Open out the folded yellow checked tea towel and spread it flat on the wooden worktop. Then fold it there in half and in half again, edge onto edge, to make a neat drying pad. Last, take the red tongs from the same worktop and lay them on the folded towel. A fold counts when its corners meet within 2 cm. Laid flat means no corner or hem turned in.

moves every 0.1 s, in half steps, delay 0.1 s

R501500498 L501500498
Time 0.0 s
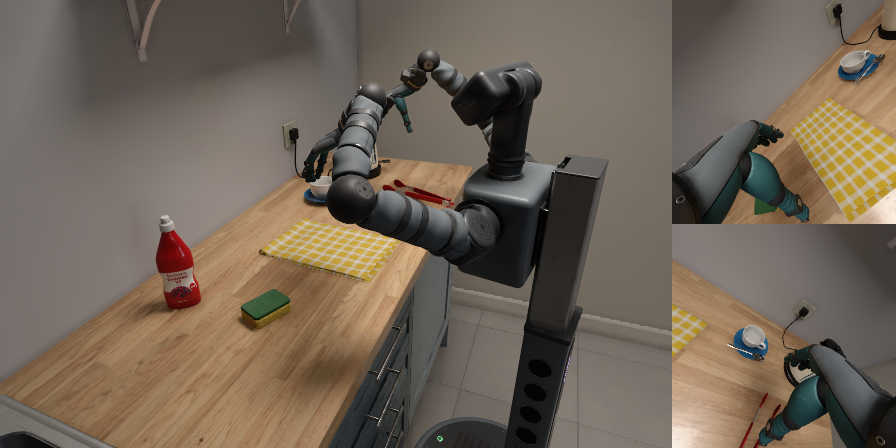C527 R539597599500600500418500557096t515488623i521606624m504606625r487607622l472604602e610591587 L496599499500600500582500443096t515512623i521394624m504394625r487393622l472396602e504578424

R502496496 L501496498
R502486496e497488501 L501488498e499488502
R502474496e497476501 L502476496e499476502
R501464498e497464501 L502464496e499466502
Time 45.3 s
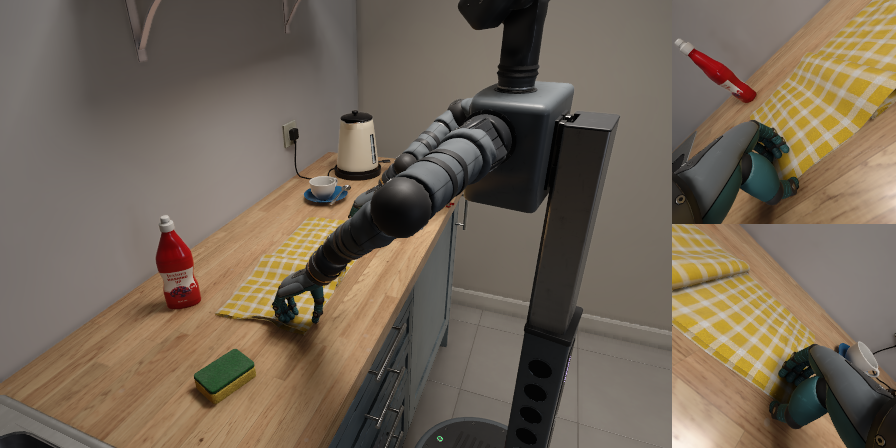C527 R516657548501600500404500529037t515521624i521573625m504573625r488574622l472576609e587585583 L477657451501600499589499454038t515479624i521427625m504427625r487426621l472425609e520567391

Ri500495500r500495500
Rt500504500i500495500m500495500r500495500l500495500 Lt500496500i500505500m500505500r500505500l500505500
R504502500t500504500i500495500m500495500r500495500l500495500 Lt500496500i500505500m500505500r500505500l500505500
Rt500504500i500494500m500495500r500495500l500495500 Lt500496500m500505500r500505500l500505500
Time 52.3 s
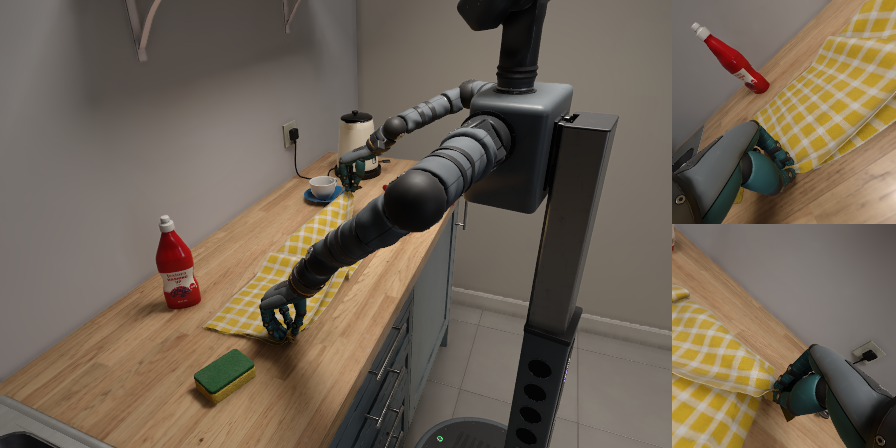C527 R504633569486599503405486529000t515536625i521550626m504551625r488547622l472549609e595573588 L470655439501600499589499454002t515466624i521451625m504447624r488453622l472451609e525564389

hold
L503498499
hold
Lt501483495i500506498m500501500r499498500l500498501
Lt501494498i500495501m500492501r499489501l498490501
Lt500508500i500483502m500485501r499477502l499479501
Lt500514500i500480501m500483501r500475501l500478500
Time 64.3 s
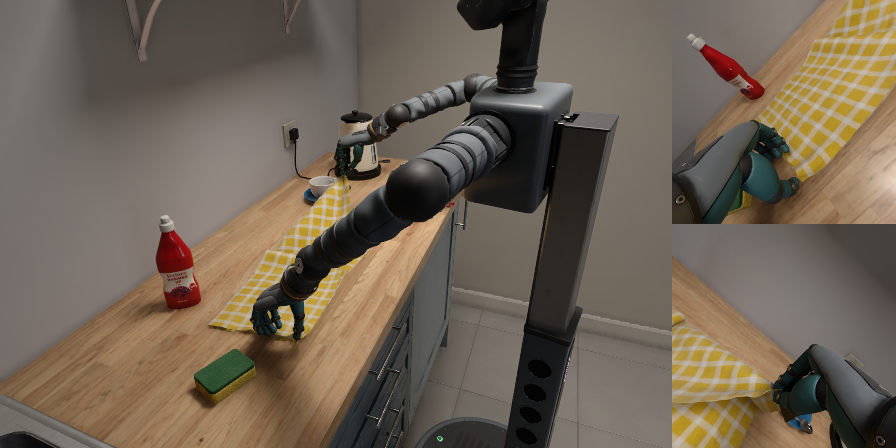C527 R501619571475596508408474529000t515536625i521550626m504551625r488547622l472549609e597569589 L469652435502600499581497441038t515480625i521427625m504426626r488426621l472424609e525560389

R493460508503498511500 L513472518500494500500
R495458509503500511500 L514476528500488500500
R495464509502500508500 L512480532500486500500
R496472507502500508500 L511484526502488501500
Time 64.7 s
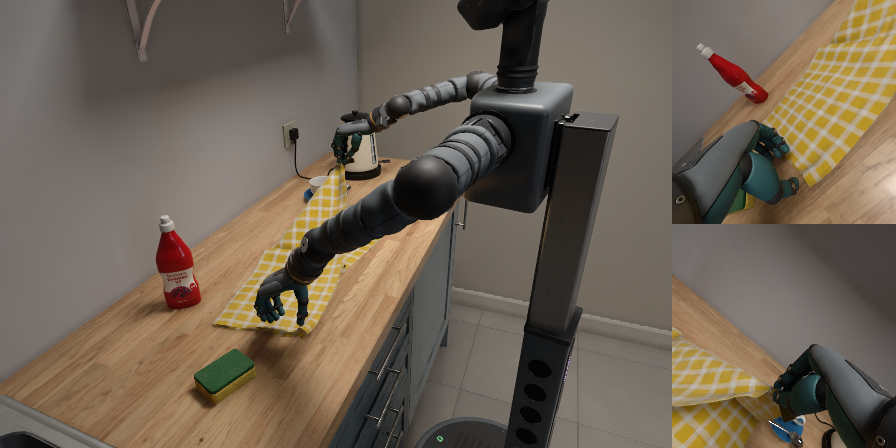C527 R499611572468594510410467527000t515536625i521550626m504551625r488547622l472549609e598567589 L471647439502600499584498446038t515480625i521427625m504426626r488426621l472424609e528559387

R498482504 L508490518
L507494508499498502500
L504498502
hold
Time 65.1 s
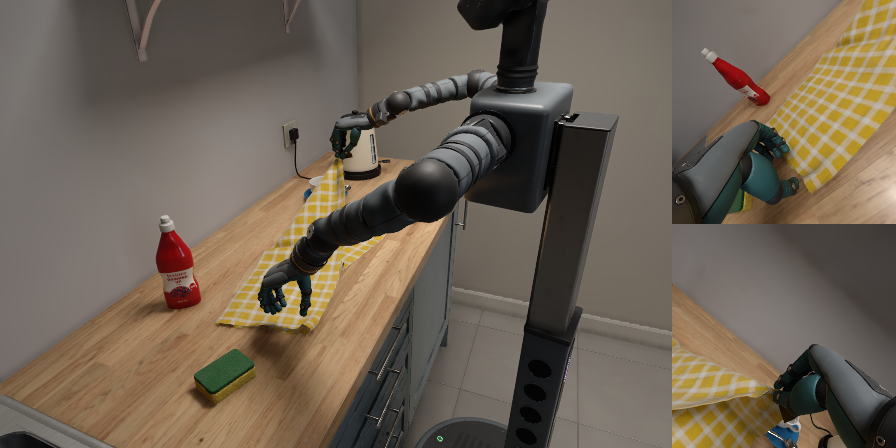C527 R498607573466593510411464527000t515536625i521550626m504551625r488547622l472549609e599566589 L472645443501600499587498450038t515480625i521427625m504426626r488426621l472424609e528560387

hold
hold
hold
hold
L497502501502496501500
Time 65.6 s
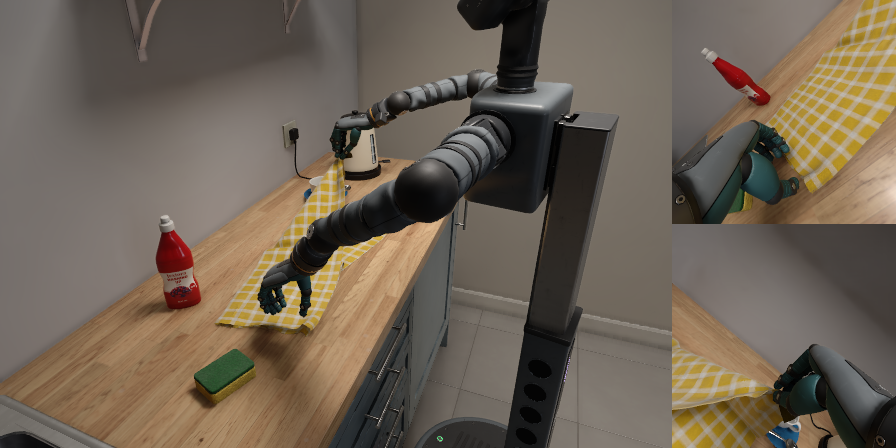C527 R498608573466593510411464527000t515536625i521550626m504551625r488547622l472549609e599566589 L472645442501600499587498450038t515480625i521427625m504426626r488426621l472424609e528560387

L488506501501490503500
L473514499502482505500
L461522497504476509500
L454524498504472509500
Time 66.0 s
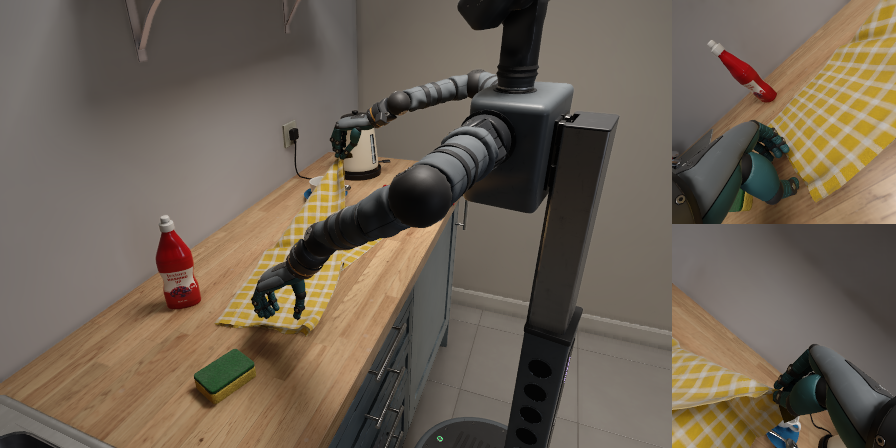C527 R498608573466593510411464527000t515536625i521550626m504551625r488547622l472549609e599566589 L467647442499600500591501459038t515480625i521427625m504426626r488426621l472424609e526562388

L453524499504472509500
L465524502502478508500
L481526501502486505500
L496526500501492503500
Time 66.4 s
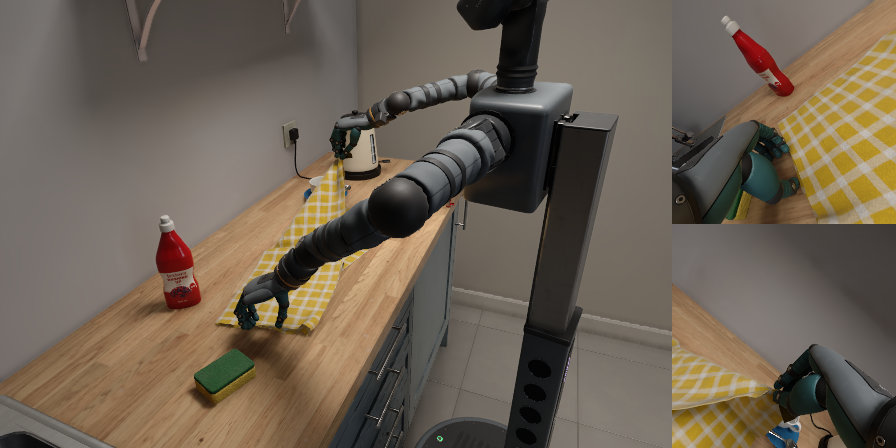C527 R498608573466593510411464527000t515536625i521550626m504551625r488547622l472549609e599566589 L457653442493600502597508476038t515480625i521427625m504426626r488426621l472424609e520567392

L504522502
L505512503
hold
hold
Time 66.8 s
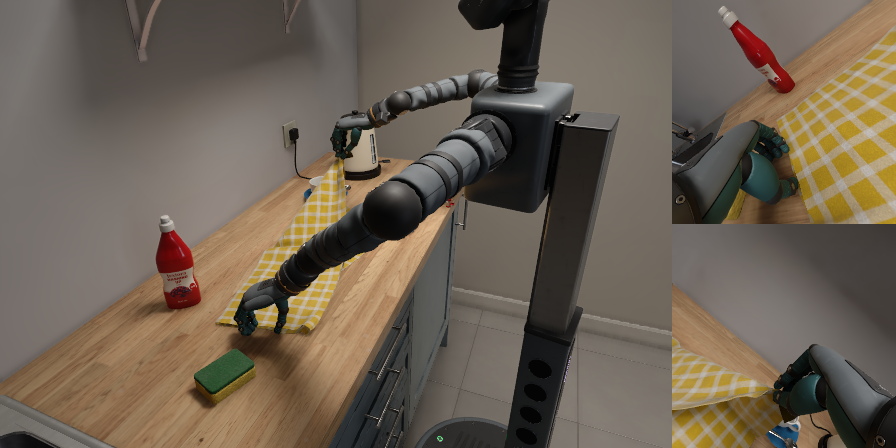C527 R499607573465593510411464527000t515536625i521550626m504551625r488547622l472549609e599566589 L457656442492600502597509478038t514479624i521427625m504426626r488426621l472424609e518569394

Lt502501500
hold
hold
L503502499t503501500
L503496499
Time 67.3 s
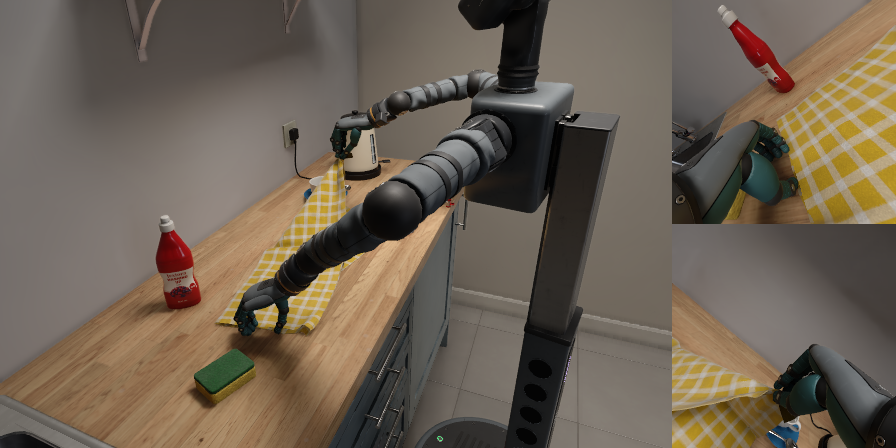C527 R498608573466593510411464527000t515536625i521550626m504551625r488547622l472549609e599566589 L457656442492600502597508478038t514479624i521427625m504426626r488426621l472424609e517570394

L503494504
L504496505t502501501
L504500505t500500501
L505506503t499499500
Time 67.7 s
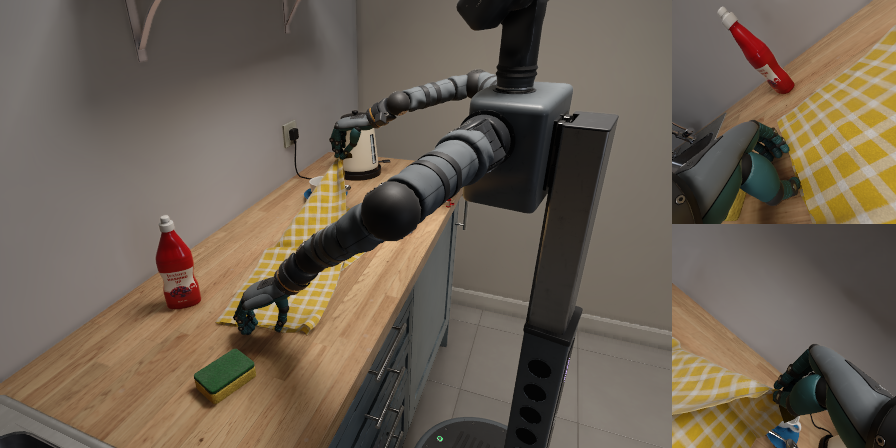C527 R498608573466593510411464527000t515536625i521550626m504551625r488547622l472549609e599566589 L457656443492600502597508478039t517480624i521427625m504426626r488426621l472424609e518569393

L504506500t498499500
R502500501 L504508497
L500508496t499500500
R499500502 L499506493
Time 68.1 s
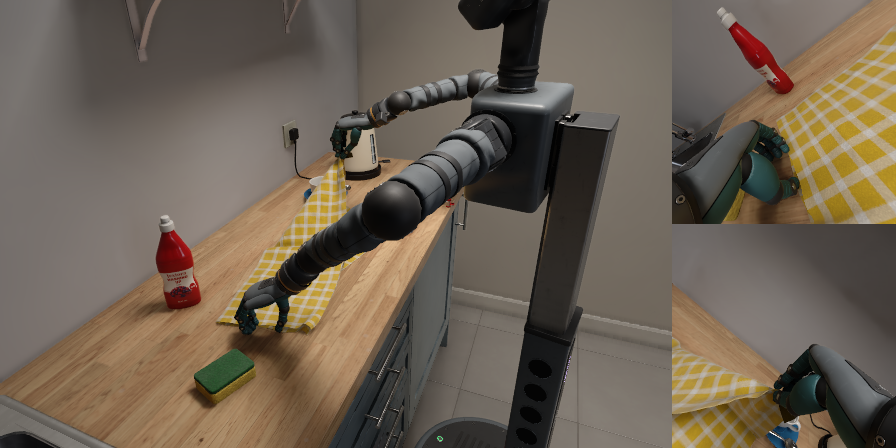C527 R498607573466593510411464527000t515536625i521550626m504551625r488547622l472549609e599566589 L457656443492600502597509478038t515480624i521427625m504426626r488426621l472424609e517570394

R494498503 L498506487
R486496504 L494506481
R480492507 L494506478
R476492510e476492494 L495506477
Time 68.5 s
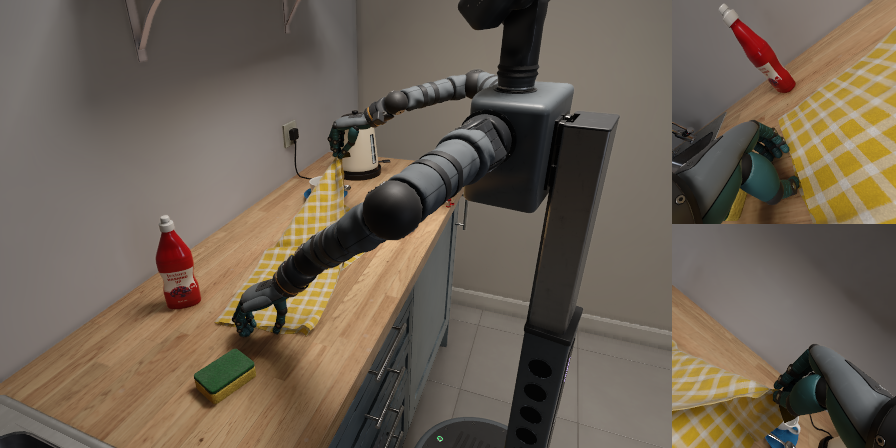C527 R496607575466593510411464527000t515536625i521550626m504551625r488547622l472549609e597566589 L456656441492600502597508478037t516479624i521427625m504426626r488426621l472424609e518569393

R474492513e474492493 L495506477
R474494513e474494493 L495506477t498502500
R479494509e481496494 L495506479t497502500
R485494506e482498495 L497506485
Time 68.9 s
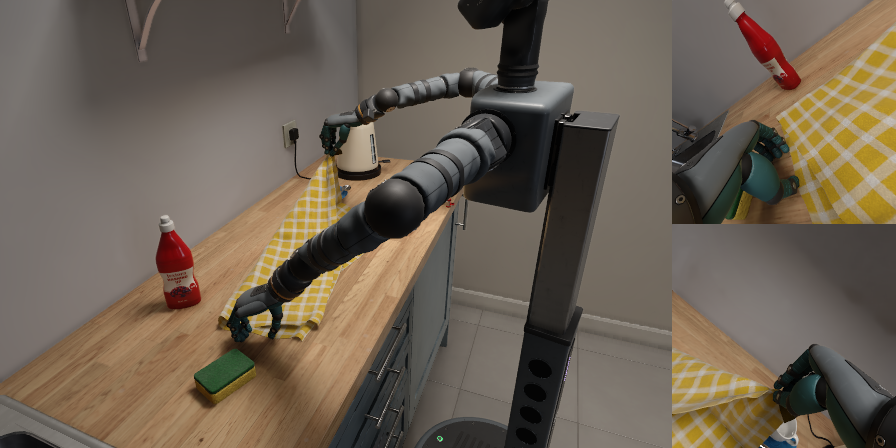C527 R490606577466593510411464527000t515536625i521550626m504551625r488547622l472549609e593564588 L454656437492600502597508478037t516478624i521427625m504426626r488426621l472424609e518568393

R494496503e488500496 Lt497503501
Re498498499 Lt497503501
hold
L503506495
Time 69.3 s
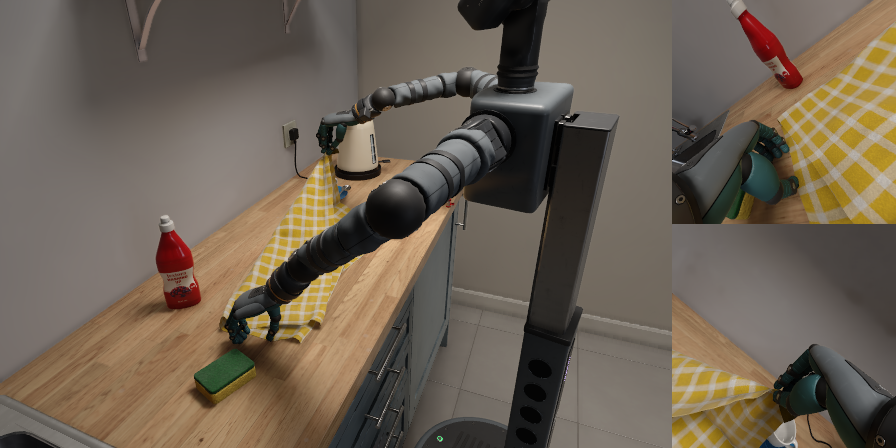C527 R488605578466593510411464527000t515536625i521550626m504551625r488547622l472549609e591564587 L454656437492600502597508478037t515478624i521427625m504426626r488426621l472424609e519569393

hold
Lt497504500
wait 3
Lt498504501
hold
L505502496t500497501i500505500m500506500r500504500l500504500
L508490498t500496500
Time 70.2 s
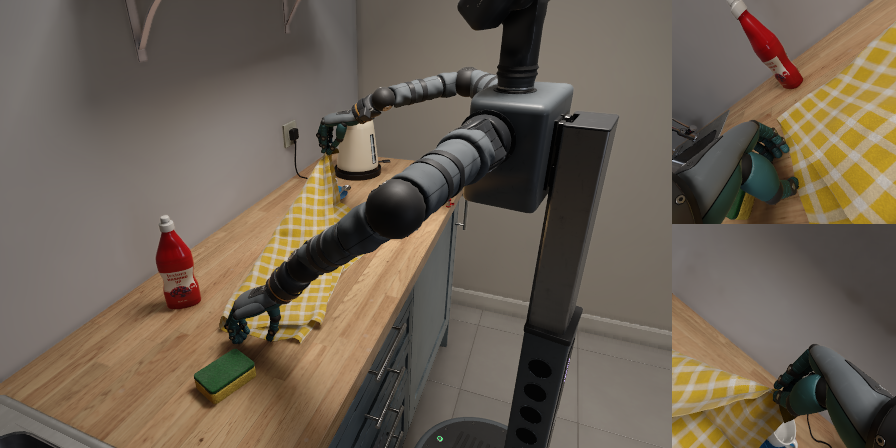C527 R488605578466593510411464527000t515536625i521550626m504551625r488547622l472549609e591564587 L453656436492600502597508478037t515479625i521427625m504426626r488426621l472424609e519569393

L519478503t500495500i500505500m500506500r500504500l500504500
L539464516t500496499i500502500m500501500r500507500l500507500
L564464528t501491498i500504499m500502499r500507500l500507500
L584478539t500498500i500501500r500502500l500503500
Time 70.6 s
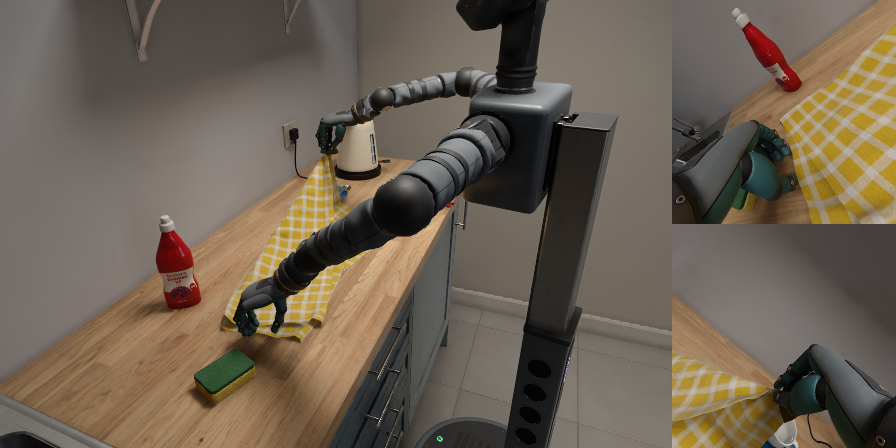C527 R488605578466593510411464527000t515536625i521550626m504551625r488547622l472549609e591564587 L459651438492600502597508478026t515473624i521432625m504432626r488433621l472431610e522566390

L591494542499502502500t501495499i500503499m500503499r500501500l500501500
L586500538t500503501i500500501m500500501r500498500l500497500
L570502531
L546500520
